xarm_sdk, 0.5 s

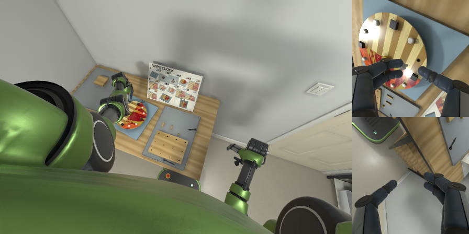R 385 -252 978, 24 35 -91, 52 74 42, 56, tips 0 -37 145, 12 36 147, -12 36 147. L 535 570 941, -34 -6 -94, 92 17 -34, 27, tips 0 23 129, 12 -21 130, -12 -21 130. Base. Camera 94 23 1828, 43 16 -89, 34 -94 0
right.set_servo_cartesian([385.1, -251.6, 977.7, 154.9, -0.1, 145.1])
right.set_gripper_position(375)
right.move_thumb(0.0, -36.8, 144.9)
right.move_index(11.5, 36.0, 146.7)
right.move_middle(-11.5, 36.0, 146.6)
left.set_servo_cartesian([534.9, 570.3, 941.0, -160.0, -0.1, 100.7])
left.set_gripper_position(184)
left.move_thumb(0.0, 23.0, 129.4)
left.move_index(11.5, -21.5, 130.4)
left.move_middle(-11.5, -21.3, 130.1)
base.move(0.0, 0.0, 0.0)

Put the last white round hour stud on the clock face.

right.set_servo_cartesian([384.5, -251.6, 978.0, 154.9, -0.1, 145.1])
right.set_gripper_position(376)
right.move_thumb(0.0, -36.9, 144.9)
right.move_index(11.5, 36.4, 146.7)
left.set_servo_cartesian([535.3, 569.1, 941.5, -156.0, -0.1, 100.3])
left.set_gripper_position(186)
left.move_thumb(0.0, 22.9, 129.9)
left.move_index(11.5, -21.6, 129.9)
left.move_middle(-11.5, -21.4, 131.2)
base.move(0.0, -0.1, 0.0)
